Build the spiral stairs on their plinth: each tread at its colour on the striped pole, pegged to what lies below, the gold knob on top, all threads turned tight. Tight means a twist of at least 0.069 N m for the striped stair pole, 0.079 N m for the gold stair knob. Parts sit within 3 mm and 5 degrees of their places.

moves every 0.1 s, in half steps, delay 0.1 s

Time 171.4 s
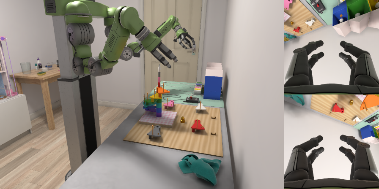C518 R529534472569571514481500598044t518470647i518530647m482529646r482470646e447544503 L589534650546571447575500566043t518530647i518471646m482470647r482530646e501528653

hold
hold
L491504460500498500500
L488514421500494500500
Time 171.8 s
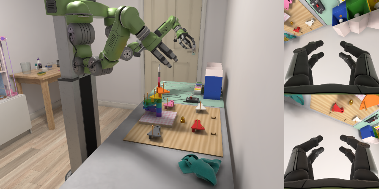C518 R529534473569571514481500598044t518470646i518530646m482529646r482470646e447544503 L589534647547571447575500566043t518530647i518471646m482470647r482530646e500530651

L486522395500488500500
L484524383500482500500
L484526378500478500500
L485530380500474500500
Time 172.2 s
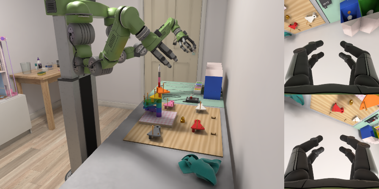C518 R529534472569571514481500598044t518470646i518530646m482529646r482470646e447544503 L587540623553571454566500575043t518530647i518471646m482470647r482530646e492541637

L486536382500474500500
L485540385500476500500
L487548388498478501500
L489556392498484501500
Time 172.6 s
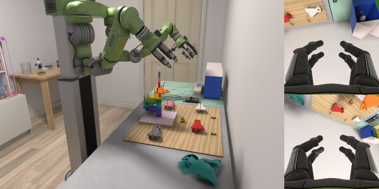C518 R529534472569571514481500598044t518470646i518530646m482529646r482470646e447544503 L584549597561571465550500586043t518530647i518471646m482470647r482530646e484551625

L490564395500492500500
L490568400500500500500
L489572402500508500500
L487576406500516500500
